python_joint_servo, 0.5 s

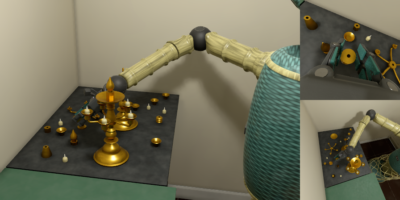R joints 98 32 68 99 51 43 67, 905 -4 87, 65 29 -70, 39 -92 -1, 38. Torso joints 583. Camera 98 1031 772, 38 -83 -42, -90 -43 3
arm.servo_j([1.703, 0.557, 1.194, 1.723, 0.884, 0.756, 1.166])
arm.gripper.move(0.038)
torso.move(0.583)

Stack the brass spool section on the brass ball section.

arm.servo_j([1.855, 0.697, 1.222, 1.911, 0.983, 0.897, 1.188])
arm.gripper.move(0.028)
